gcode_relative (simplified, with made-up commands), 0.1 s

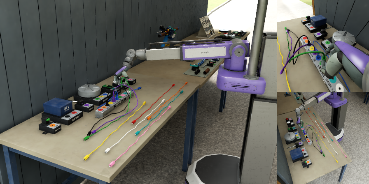R 756 228 115, -36 42 -83, 89 43 -16, 0, tips 15 37 103, 20 59 104, 7 33 70, -8 29 64, -17 31 57. Base. Camera 110 1986 805, 27 -89 -37, -96 -29 1

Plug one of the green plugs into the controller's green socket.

G91 G1 X1.5 Y2.6 Z-10.7 A1.9 B0.6 C0.8 S0.0
